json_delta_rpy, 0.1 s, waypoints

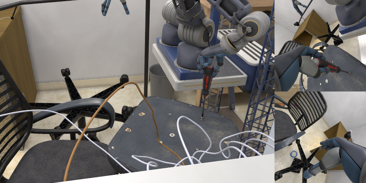R 521 7 952, 0 0 -100, 100 0 0, 81, tips 13 -10 103, 18 89 104, 3 90 105, -11 90 102. L 260 425 856, 4 -3 -100, -71 71 -5, 21, tips 13 -20 104, 20 -52 105, 7 -55 105, -8 -36 47. Camera 650 1224 1289, -16 -84 -51, -98 18 1

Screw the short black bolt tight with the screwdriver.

{"right": {"position": {"x": 0.0, "y": 0.2, "z": 0.1}, "rotation": {"roll": 0.0, "pitch": -0.1, "yaw": 0.1}}, "left": {"position": {"x": 2.2, "y": 1.7, "z": 0.0}, "rotation": {"roll": 0.3, "pitch": 0.2, "yaw": 53.7}, "grip": 0.07, "thumb": {"thumb_x": 0.2, "thumb_y": -21.9, "thumb_z": -7.0}, "index": {"index_x": -0.7, "index_y": 3.3, "index_z": -0.8}, "middle": {"middle_x": -1.7, "middle_y": 16.7, "middle_z": -7.7}, "ring": {"ring_x": 0.0, "ring_y": 0.8, "ring_z": 1.0}}}
